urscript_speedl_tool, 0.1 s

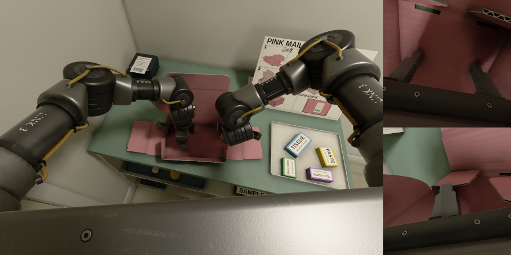R 139 640 376, 3 81 58, -6 58 -81, 0. L -33 712 352, 0 100 0, 6 0 100, 86. Base. Camera 728, 0 87 50, 100 0 0

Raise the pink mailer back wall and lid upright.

speedl(in_tool([0.000, 0.000, 0.000, 0.00, 0.00, 0.00]), a=5) # right
rq_move(255) # right
speedl(in_tool([0.012, -0.008, -0.146, -0.23, 0.06, 0.63]), a=5) # left
rq_move(126) # left
set_base([0.000, 0.000, 0.00])
